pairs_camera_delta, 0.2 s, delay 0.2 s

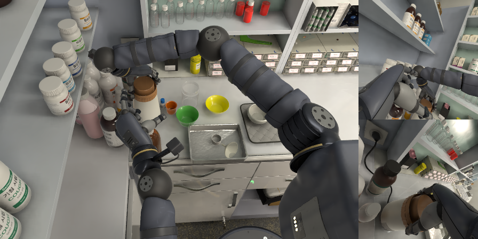R -136 -117 979, 12 66 74, 63 -63 46, 85, tips 15 -2 125, 21 99 126, 4 96 126, -13 94 123, -28 96 106. L -92 -37 689, 19 -57 80, 82 54 19, 72, tips 15 12 123, 15 -106 123, 6 -43 74, -10 -40 66, -22 -39 60. Camera 884, 1 -60 -80

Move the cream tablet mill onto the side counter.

R: position x=+1 y=+3 z=+1 rotation rx=-0.2 ry=+0.2 rz=-0.1 grip=+4 thumb thumb_x=+0 thumb_y=-4 thumb_z=+0 index index_x=+0 index_y=+3 index_z=-1 middle middle_x=+0 middle_y=+4 middle_z=+0 ring ring_x=+0 ring_y=+4 ring_z=+0 little little_x=+0 little_y=+3 little_z=-1 | L: position x=+0 y=+0 z=-1 rotation rx=+0.1 ry=+0.0 rz=+0.0 grip=-1 thumb thumb_x=+0 thumb_y=+0 thumb_z=+1 index index_x=+1 index_y=-1 index_z=+0 middle middle_x=+0 middle_y=+0 middle_z=+0 ring ring_x=+0 ring_y=+0 ring_z=+1 little little_x=+0 little_y=+0 little_z=+0
